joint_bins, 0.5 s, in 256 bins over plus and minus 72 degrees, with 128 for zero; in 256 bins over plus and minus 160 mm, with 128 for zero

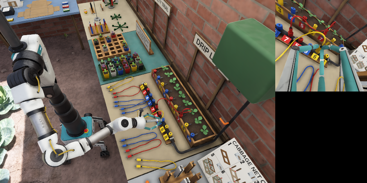R joints 20 57 -47 98 -1 -23 149, 703 -328 142, 87 17 -47, 23 -97 6, 7, tips 0 -15 199, 5 5 197, -5 6 197. Torso joints 427. Base. Camera 469 -840 1156, 10 61 -79, 98 -18 -1

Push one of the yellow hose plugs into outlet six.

124 99 154 98 114 159 109 16 128 129 128 127 127 127 129 127 127 128 128 128 128
